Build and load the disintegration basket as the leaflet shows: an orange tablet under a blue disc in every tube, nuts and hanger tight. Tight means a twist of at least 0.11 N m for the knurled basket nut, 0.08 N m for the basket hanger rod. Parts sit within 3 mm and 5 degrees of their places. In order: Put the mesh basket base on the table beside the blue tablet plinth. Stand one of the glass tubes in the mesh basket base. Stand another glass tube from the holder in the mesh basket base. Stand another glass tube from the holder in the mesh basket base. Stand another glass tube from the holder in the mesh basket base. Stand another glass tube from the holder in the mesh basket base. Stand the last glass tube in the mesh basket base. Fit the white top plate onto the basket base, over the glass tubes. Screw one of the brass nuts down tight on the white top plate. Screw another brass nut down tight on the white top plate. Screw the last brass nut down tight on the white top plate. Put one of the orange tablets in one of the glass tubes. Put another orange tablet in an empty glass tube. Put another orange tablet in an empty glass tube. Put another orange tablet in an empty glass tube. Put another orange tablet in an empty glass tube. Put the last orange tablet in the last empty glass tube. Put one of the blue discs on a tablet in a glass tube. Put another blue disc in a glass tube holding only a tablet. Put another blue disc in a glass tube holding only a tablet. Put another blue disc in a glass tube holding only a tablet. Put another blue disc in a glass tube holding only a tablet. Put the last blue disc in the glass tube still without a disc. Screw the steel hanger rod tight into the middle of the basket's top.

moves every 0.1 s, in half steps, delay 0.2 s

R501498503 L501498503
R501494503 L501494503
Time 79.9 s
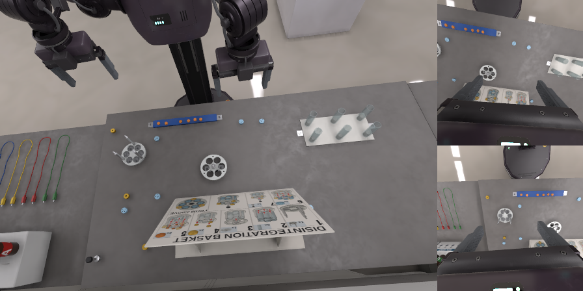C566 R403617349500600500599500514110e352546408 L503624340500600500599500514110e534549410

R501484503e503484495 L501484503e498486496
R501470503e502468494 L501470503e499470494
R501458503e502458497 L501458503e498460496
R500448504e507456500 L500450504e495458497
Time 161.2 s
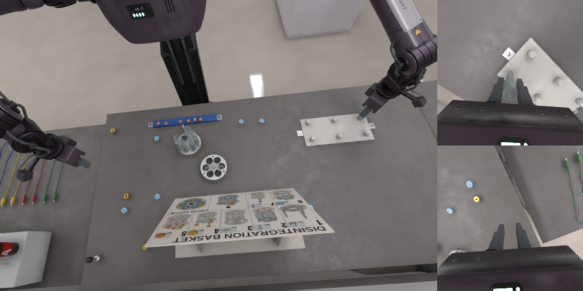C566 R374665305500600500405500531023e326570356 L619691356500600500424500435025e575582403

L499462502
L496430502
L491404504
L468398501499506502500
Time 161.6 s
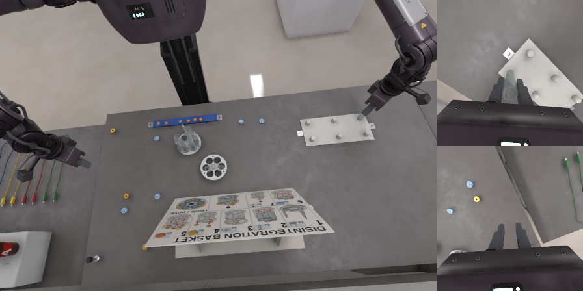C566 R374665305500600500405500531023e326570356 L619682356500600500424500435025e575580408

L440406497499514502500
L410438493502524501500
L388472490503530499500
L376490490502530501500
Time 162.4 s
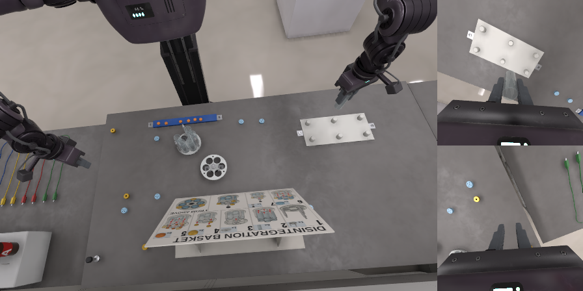C566 R374665305500600500405500531023e326570355 L580662353500600500406500465025e574579424

L376498490502532501500
L375498492501532503500
L376498490499530502500
Re504500498 L376498490499530502500e502484423
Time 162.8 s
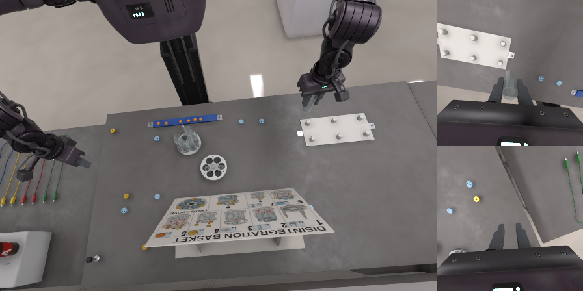C566 R373665305500600500405500531023e326570355 L553662350500600500401500489025e575578418

L377500493502532501500e497478408
L380498491500532500500e488478395
L378498491502532501500e478482385
L378496491501532503500e461468376
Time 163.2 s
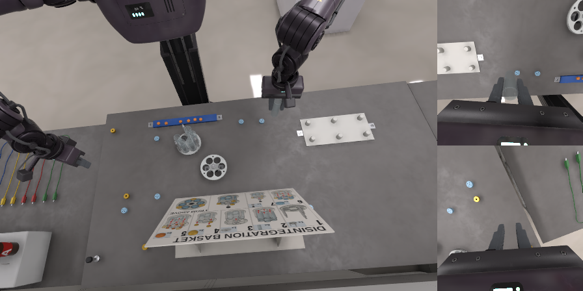C566 R373666305500600500405500531023e326570356 L526662348501600500401501513025e574575399

L378498491499530502500e449468375
L380496491499530502500e427472376
L379496492500532500500e413468379
L380496491500532500500e400472389
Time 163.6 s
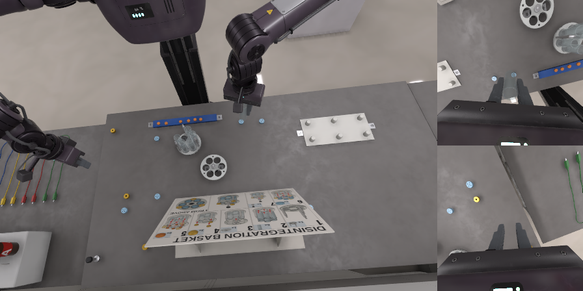C566 R373666305500600500405500531023e326570356 L502662346500600500406500534025e567570378

L378498491499532502500
L379498492499532502500e388490419
L382498492499530502500e383476435
L388498493499528502500e386480452
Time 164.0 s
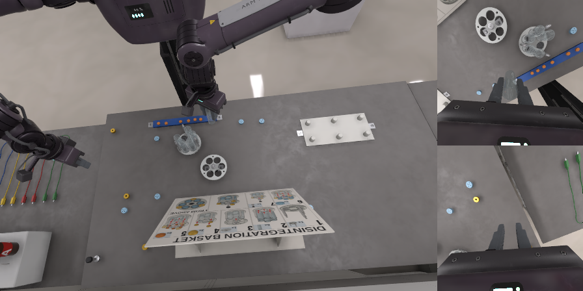C566 R373666305500600500405500531023e326570356 L471661343500600500419500559025e538563349

L400498493499528502500
L427496496499520502500
L458498499500512500500
L483498501
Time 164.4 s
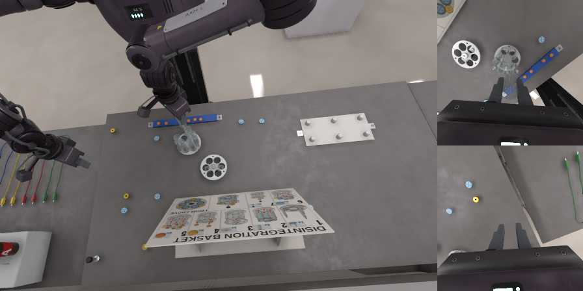C566 R373666305500600500405500531023e326570356 L449661341500600500432500573025e516561340

hold
hold
hold
hold
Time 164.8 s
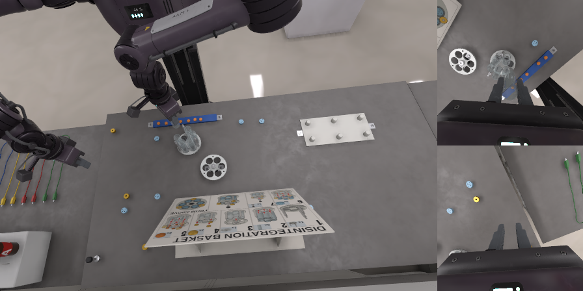C566 R373665305500600500405500531023e326570356 L447661341500600500434500575025e514561340

hold
L503500502
L506500502
hold
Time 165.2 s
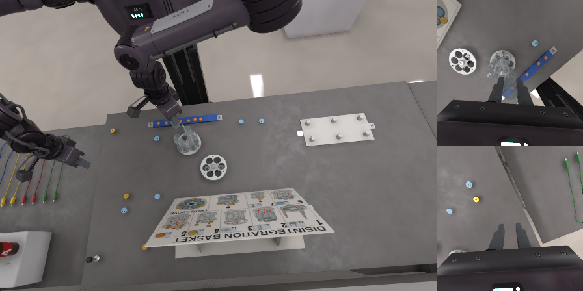C566 R373666305500600500405500531023e326570356 L447661341500600500434500575025e514561340

hold
L502498504
hold
L501506503
L501522506
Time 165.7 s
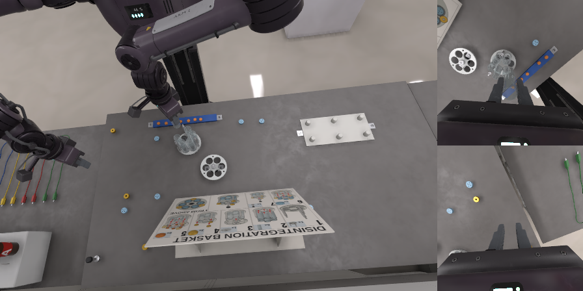C566 R373666305500600500405500531023e326570356 L447661341500600500434500575025e514561340

L500544507
L500570504
L501574503499500502500
L502558501
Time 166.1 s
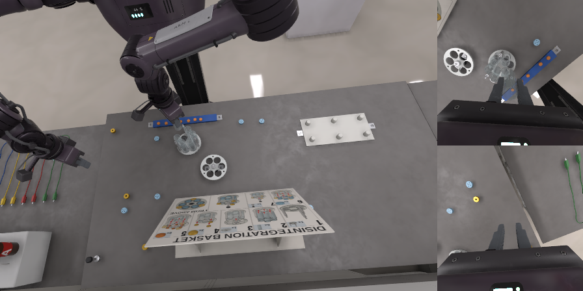C566 R373665305500600500405500531023e326570356 L447669341500600500434500575025e513565339

L502540501
L502528504
L502526504
L501526503
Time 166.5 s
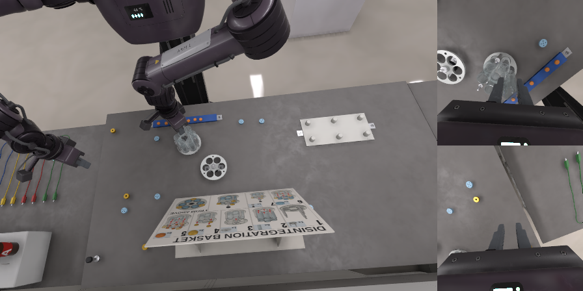C566 R373666305500600500405500531023e326570356 L447682342500600500434500575025e510574338

L501524503
L502524501
L501524503
L501522503
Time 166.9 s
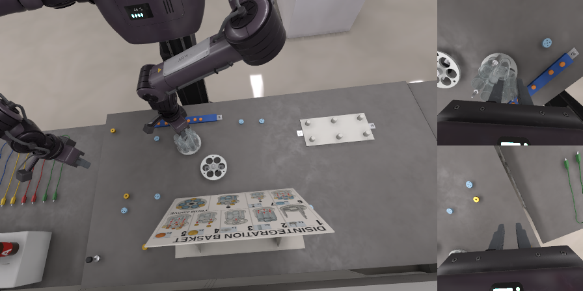C566 R373666305500600500405500531023e326570356 L447688342500600500433500575025e509578337

L503516502
hold
hold
L501500503500500500510
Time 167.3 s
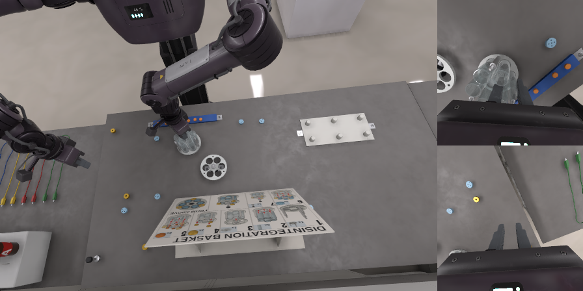C566 R373666305500600500405500531023e326570356 L447691342500600500434500575025e508580337

L501500503500500500506
hold
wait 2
L502498501
L502496501
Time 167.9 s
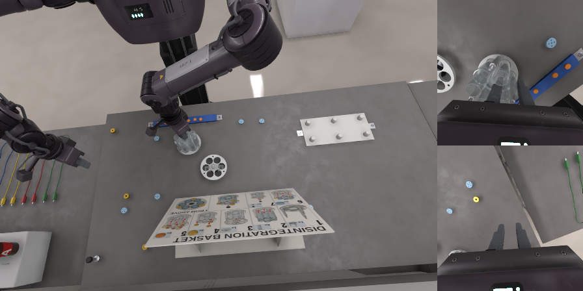C566 R373666305500600500405500531023e326570356 L447691342500600500434500575031e508580337

L502484501
L502468501e503476499
L502442504e506458502
L506422499
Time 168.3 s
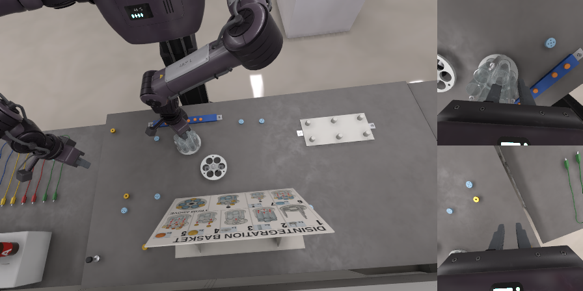C566 R373666305500600500405500531023e326570356 L447689341500600500434500575031e509578337

L526430478
L548452455500502500503
L567484436
L576510425500502500500
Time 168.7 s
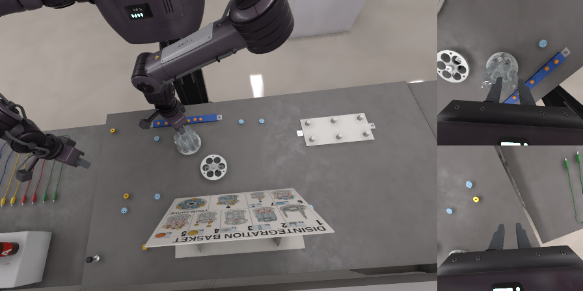C566 R373665305500600500405500531023e326570356 L450675338500600499434500575031e516567339

L577520423
L574520424500504500500
L569524432
L560528443
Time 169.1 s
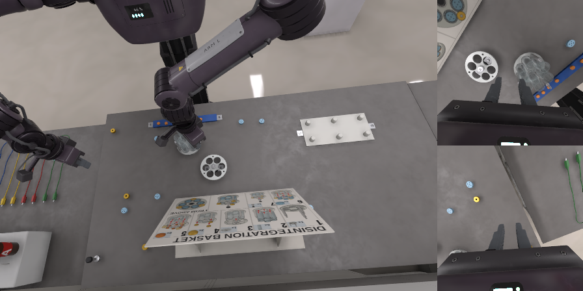C566 R373666305500600500405500531023e326570356 L467676321499600500435500576034e527567342

L538530467
L515528488
L504516498
hold
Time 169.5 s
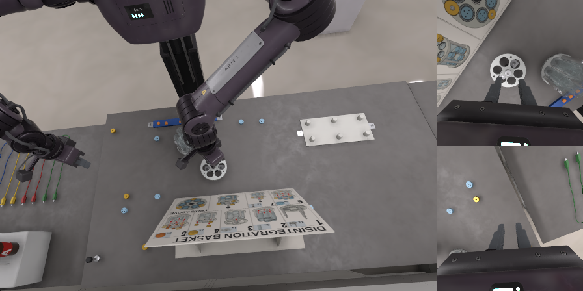C566 R373666305500600500405500531023e326570356 L477683310499600500436499577034e529571343

hold
hold
L503508502500502500500
L503522502
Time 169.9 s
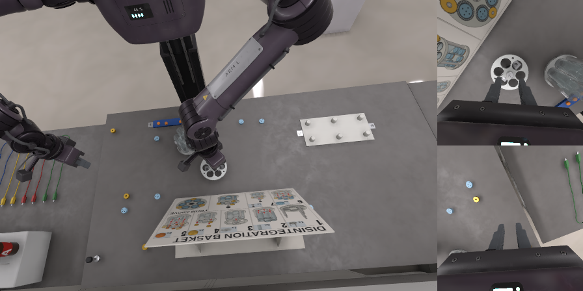C566 R373666305500600500405500531023e326570356 L477684310500600500436500577034e529571343

L502538501
L502546501e482524491
L501536503
L501522503
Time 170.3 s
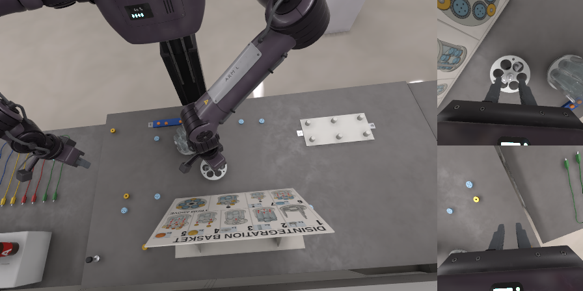C566 R373665305500600500405500531023e326570356 L477689310500600500437500577034e527574342

L501510503
hold
hold
L501498503500500500478
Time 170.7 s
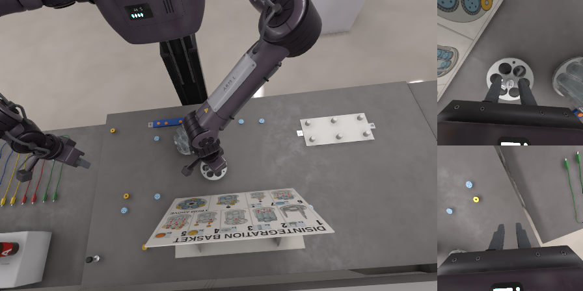C566 R373666305500600500405500531023e326570356 L477695310500600500437500577034e525577341

hold
hold
hold
hold
hold
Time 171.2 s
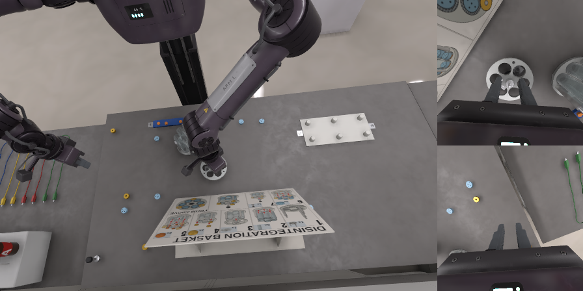C566 R373666305500600500405500531023e326570356 L477695310500600500437500577029e525577341

hold
hold
L503498502500500500493
L503498502500500500504
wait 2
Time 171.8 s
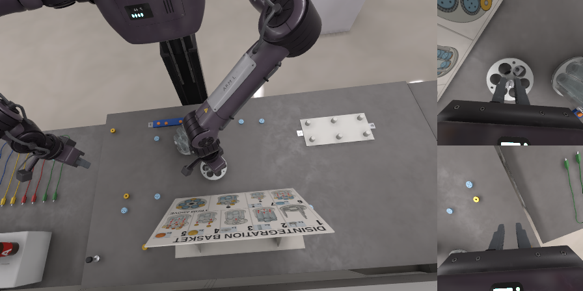C566 R373666305500600500405500531023e326570356 L477695310500600500437500577017e525577341

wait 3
L501486503
L500468504
L496438507
L490418515500498500500
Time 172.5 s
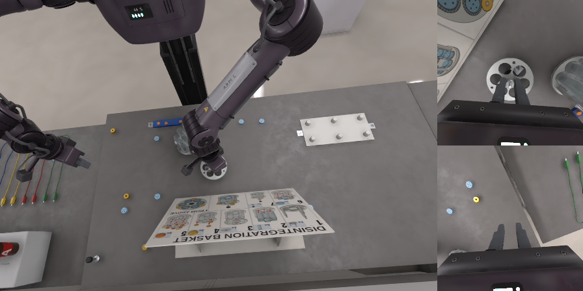C566 R373666305500600500405500531023e326570356 L477692310500600500437500577017e526575341

L471416534500494500500
L450428556500492500500
L436450571500490500500
L427472577500490500500
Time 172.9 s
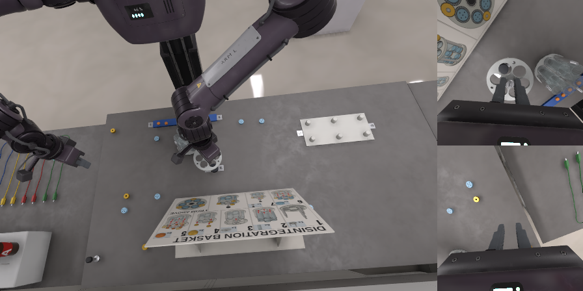C566 R373665305500600500405500531023e326570356 L470675317500600500434500575017e528566343

L427488577500490500500
L438496567500490500500e453508484
L458508547e463508488
L479514525502498501500
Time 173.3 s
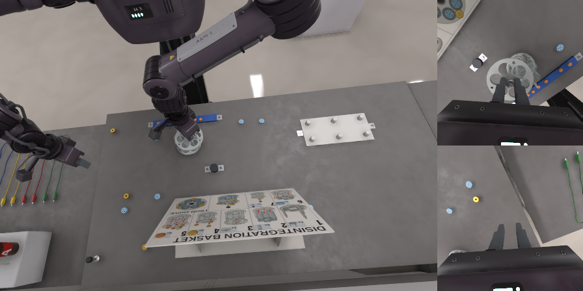C566 R373666305500600500405500531023e326570356 L455671333500600499428500569017e519566340

L495510511
hold
hold
L501500503
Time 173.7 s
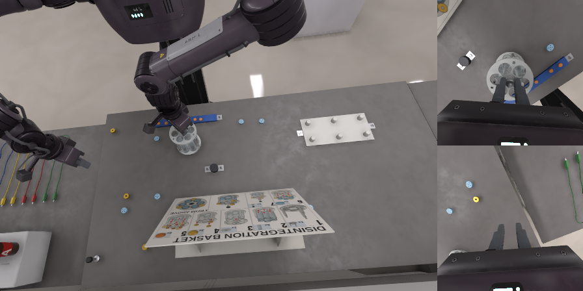C566 R373666305500600500405500531023e326570356 L452673336500600500427500569017e517568339

hold
L499506502
L499514502
L501516503
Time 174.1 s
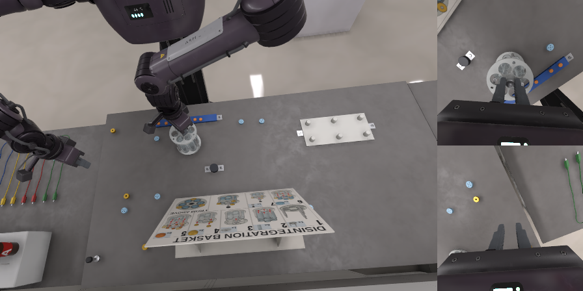C566 R373665305500600500405500531023e326570356 L452674336500600500427500569017e516568339

L501512503
L501510503
L502510501
L501510503
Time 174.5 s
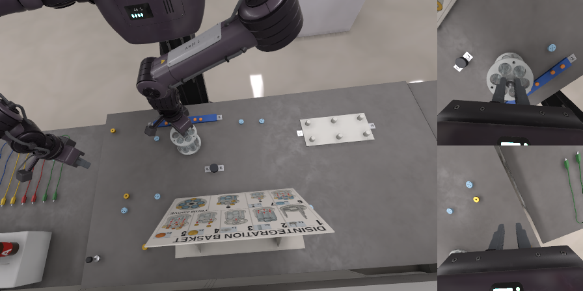C566 R373665305500600500405500531023e326570356 L451677336500600500427500569017e515570339

L501510503
L501510503
L501510503
hold
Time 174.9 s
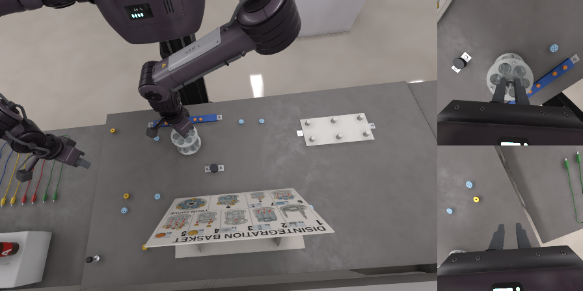C566 R373666305500600500405500531023e326570356 L451680336500600500427500569017e515572338

hold
L502500501500500500513
hold
hold
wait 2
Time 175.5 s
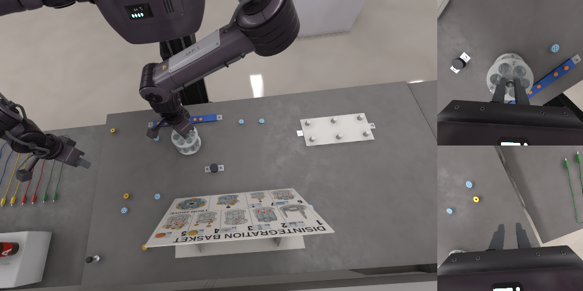C566 R373665305500600500405500531023e326570356 L451681336500600500427500569017e514573338

hold
R503498502500498500510 L502496504
R508500491500490500500 L502482504
R515502476499480502500 L503462502
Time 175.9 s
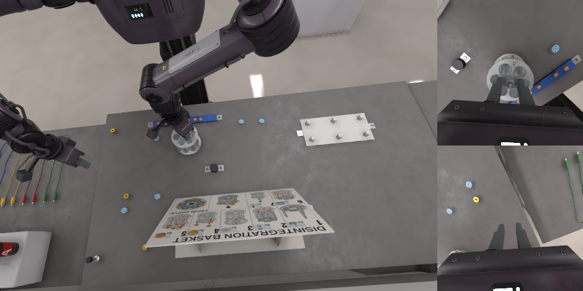C566 R373666305500600500405500530023e326570356 L451681336500600500427500569030e515573338

R529506454499464502500 L513436501
R540510433498448499500e559486433 L533420500
R549512420500436500500 L573444497
R552512410500430500500 L610478494
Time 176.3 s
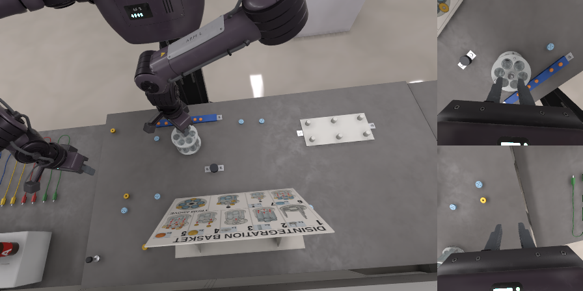C566 R379668295500600500400500504033e334568346 L455668336500600500427500569030e520565341

R555514409498428499500 L626496495e602484553
R552514410498428499500 L626500495500498500500e596486561
R546512416497432501500e598522446 L624500496
R542510427497440501500 L622500494
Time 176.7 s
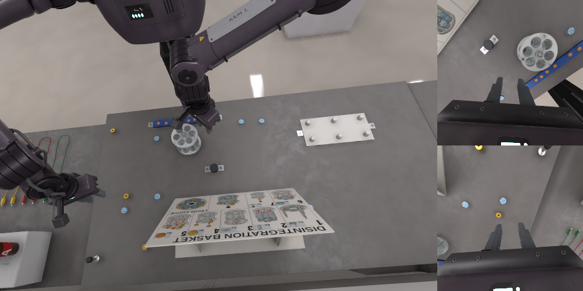C566 R390671274500600501413501451033e354568330 L481665334499600500427500568030e543560353

R529508450498458499500 L623500493
R517502470498474499500 L623500493e570522580
R506500490e524516492 L624500496e560528581
L624500496e548518578
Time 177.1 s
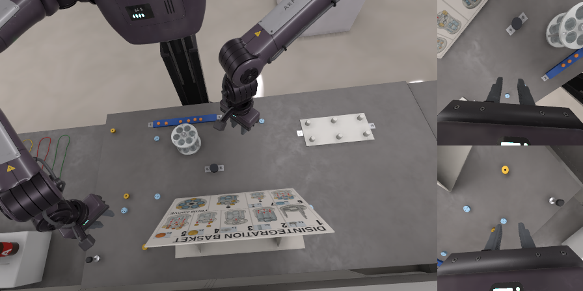C566 R397673261500600500435500424033e369571324 L508665332499600500427499568030e562562371

R496500502500500500500 L616498493e531510563
L604498493499498497500e524518551
L577500494e516522534
L548500499
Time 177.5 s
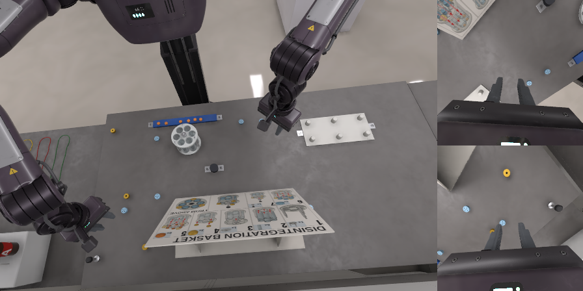C566 R398673261500600500436500423033e369572324 L532665330499600500427499568030e569565384

R498498503 L520498498
L503496499
hold
hold
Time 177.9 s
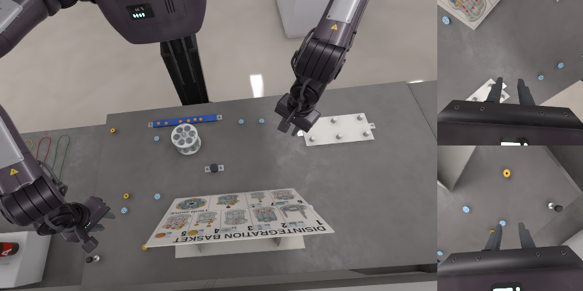C566 R398673261500600500436500423033e369572324 L541666329500600500426500567030e572568391

hold
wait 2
L496498502
hold
hold
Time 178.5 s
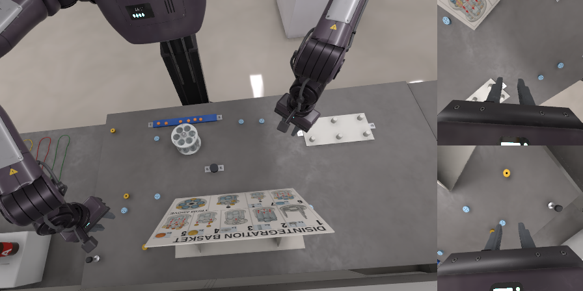C566 R398673261500600500436500423033e369572324 L541666329500600500426500567030e572568390

hold
B503502500
B511510500
B522519500
B530527500
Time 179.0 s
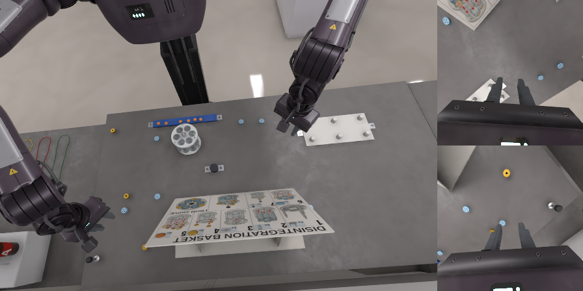C566 R398673260500600500436500423033e371572322 L541665329500600500426500567030e574568389

B534531500
B534530500
B528525500
R491494511498500499500 B518516500
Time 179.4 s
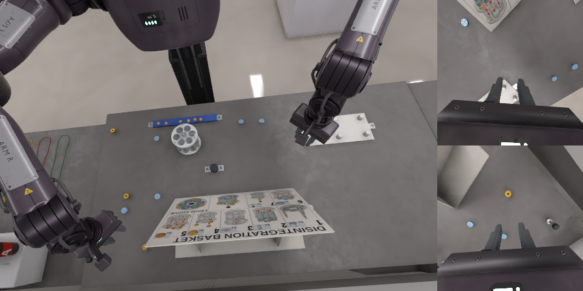C566 R413674248500600500436500423033e386573310 L556666316500600500426500567030e588568376

B507506499
hold
R491498506
hold
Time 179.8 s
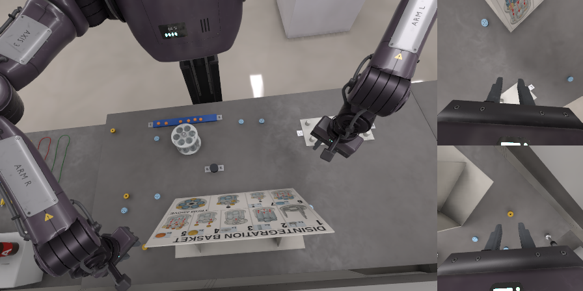C566 R419673242500600500436500423033e389572306 L562666311500600500426500567030e593568372

hold
hold
hold
hold
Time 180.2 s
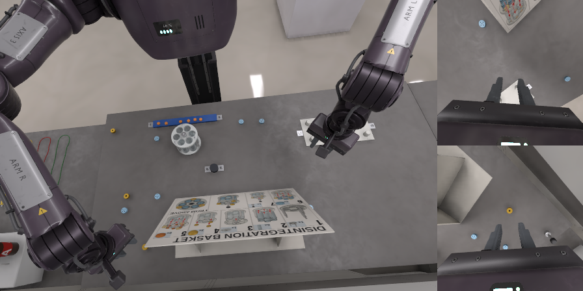C566 R418673243500600500436500423033e390572306 L562666311500600500426500568030e593568372

hold
hold
R501516503
R503536502
